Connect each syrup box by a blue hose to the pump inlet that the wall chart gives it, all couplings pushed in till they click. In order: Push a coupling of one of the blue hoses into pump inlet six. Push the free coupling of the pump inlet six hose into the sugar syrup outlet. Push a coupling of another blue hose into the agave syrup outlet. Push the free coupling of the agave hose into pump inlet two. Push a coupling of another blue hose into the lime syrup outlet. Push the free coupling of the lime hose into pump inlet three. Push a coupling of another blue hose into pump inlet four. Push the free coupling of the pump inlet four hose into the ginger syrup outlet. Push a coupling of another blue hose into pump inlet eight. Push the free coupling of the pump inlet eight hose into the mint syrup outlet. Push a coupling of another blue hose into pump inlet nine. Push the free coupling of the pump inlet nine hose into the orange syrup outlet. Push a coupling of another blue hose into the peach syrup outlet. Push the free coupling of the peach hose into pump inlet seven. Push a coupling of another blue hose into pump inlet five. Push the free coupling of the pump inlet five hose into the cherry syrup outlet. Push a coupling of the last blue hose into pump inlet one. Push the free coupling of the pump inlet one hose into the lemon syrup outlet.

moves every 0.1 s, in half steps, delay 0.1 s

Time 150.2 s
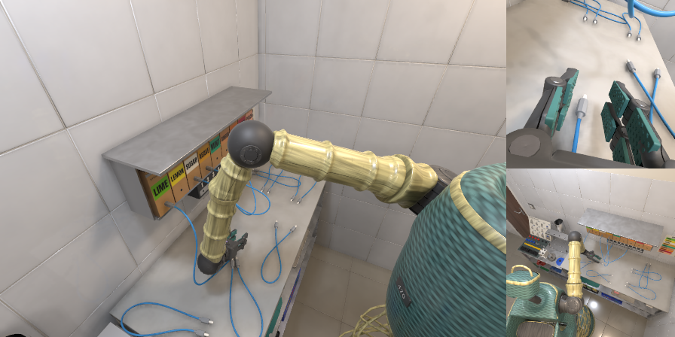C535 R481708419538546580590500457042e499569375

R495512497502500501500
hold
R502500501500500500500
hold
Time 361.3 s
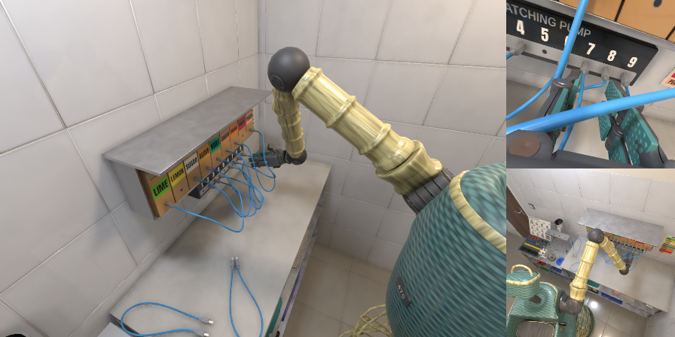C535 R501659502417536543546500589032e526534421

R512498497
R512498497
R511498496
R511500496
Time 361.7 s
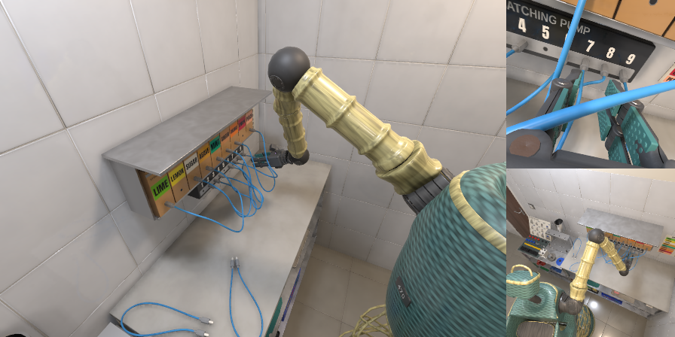C535 R504659502417536543546500589032e526534422

R511500496
R512500497
R512498497
R511498496
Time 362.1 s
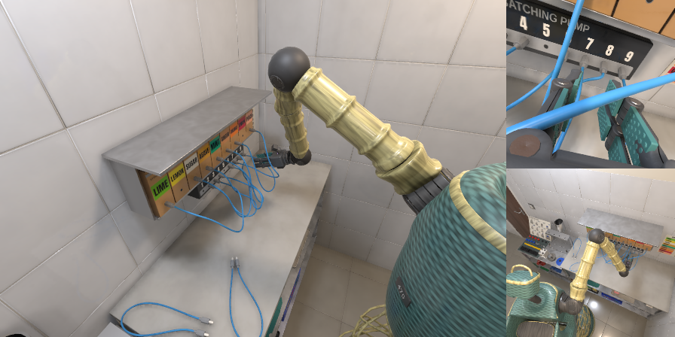C535 R506660501417536543546500589032e526534422

R511498496
R511498496e507498508
R511500496
R512500497
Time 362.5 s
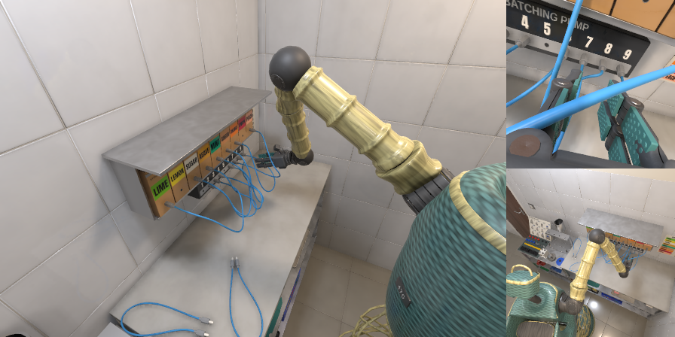C535 R509659501417536543546500589032e527534423

R512500497
R511498494
R511498494
R511498496
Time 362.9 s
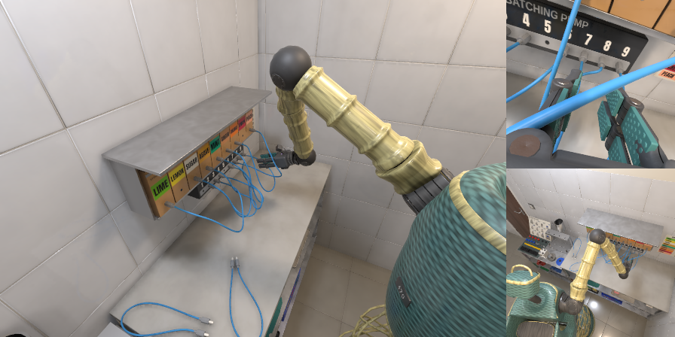C535 R511659500417536543546500589032e527534424

R512498497
R512500497
R511500496
hold
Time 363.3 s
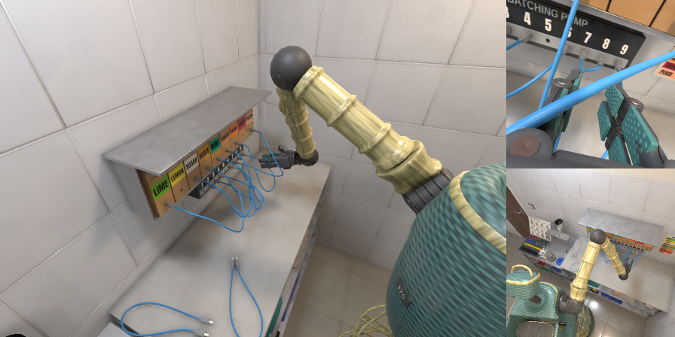C535 R514660499417536543546500589032e528534424

hold
R501498498
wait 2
B495500500
B484500500
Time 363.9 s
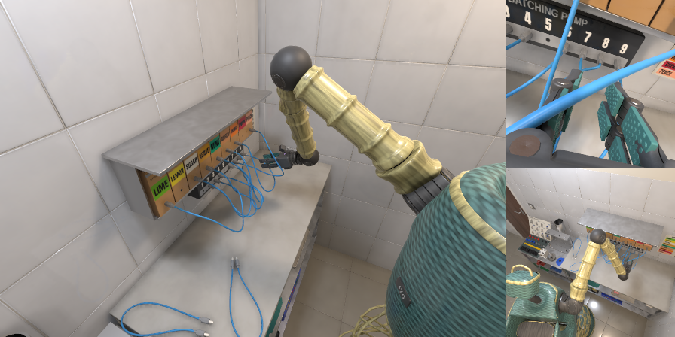C535 R514660499417537543546499589032e528534424

B471500500
B459500500
B449500500
B442500500
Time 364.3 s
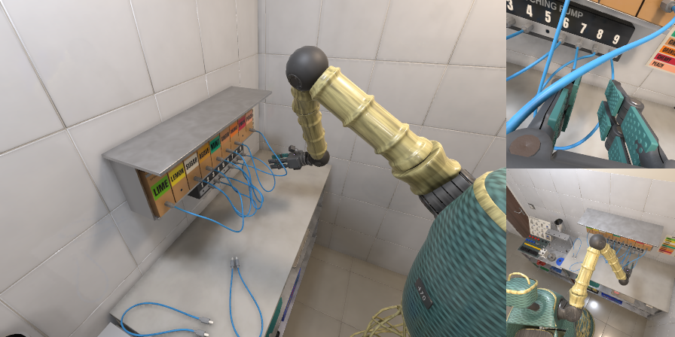C535 R531659498417536543546500589032e545534423

B439500500
B438500500
B441500500
B446500500
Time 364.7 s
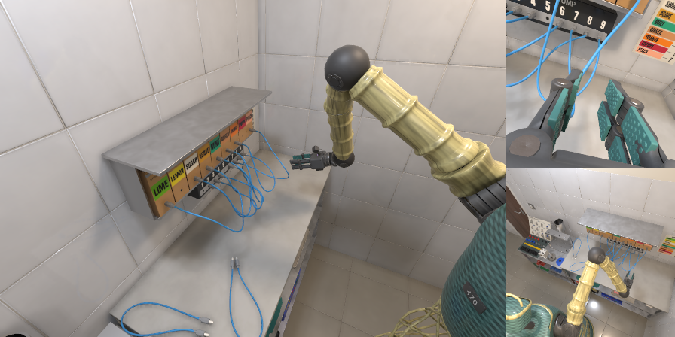C535 R558659495417536543546500589032e571534420

B454500500
B466500500
B479500499
hold
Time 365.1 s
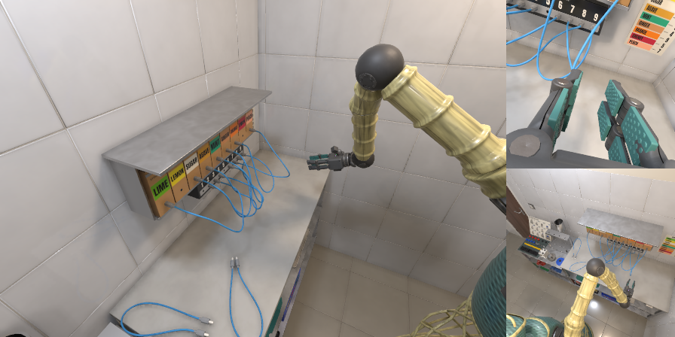C535 R573659493417536543546500589032e587534419

hold
B500500500
hold
hold
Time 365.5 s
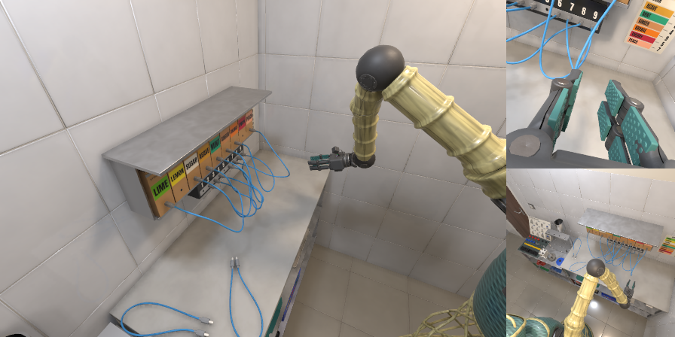C535 R573660494417536543546500589032e587534419

hold
hold
R488504483493500497510
R479506464486498492500
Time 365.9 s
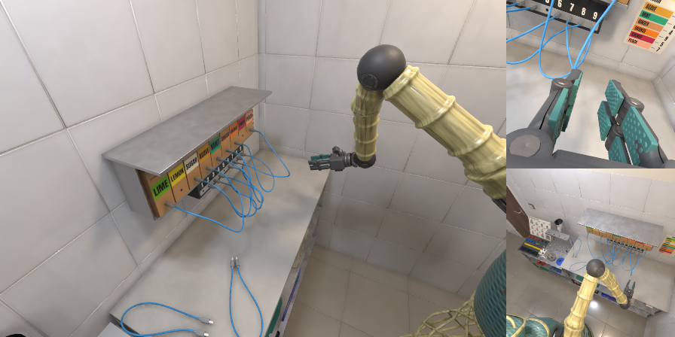C535 R573660493417537542546500589032e587534419

R462508439474496484500e505460447
R444512417463496476500e515442434
R436514409458496472500e521440430
R435516411461496469500e526444439
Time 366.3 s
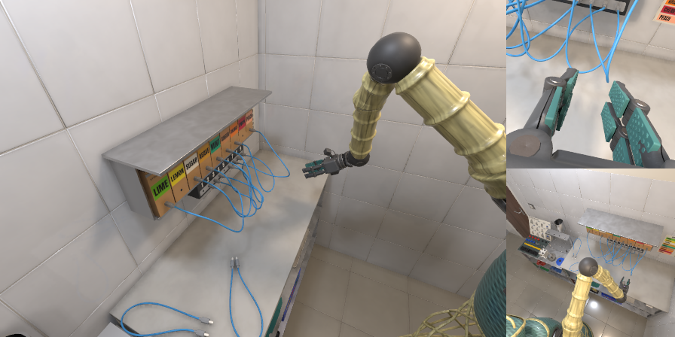C535 R561663476424559527544516588042e589524405

R435516415468496465500e526450448
R433516416472498465500e525458459
R432520418478502466500e520470467
R433524421487502466500e513482477
